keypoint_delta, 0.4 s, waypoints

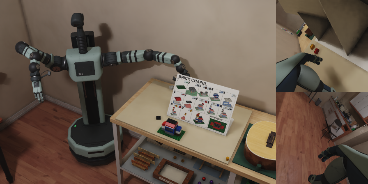R -645 1111 1509, 0 100 0, 22 0 -98, 46, tips 13 10 104, 20 68 106, 5 69 106, -8 34 55. L 362 1265 1754, 5 100 -3, -77 6 64, 81, tips 12 11 103, 20 -89 104, 5 -90 105, -8 -34 56. Base. Camera 1335, -1 58 81, 100 2 0

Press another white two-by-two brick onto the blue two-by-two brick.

R500500500500500504502500496t500500500i500500500m500500500r500500500 L501500500t500499500i500500500m500500500r500500500 B569583497
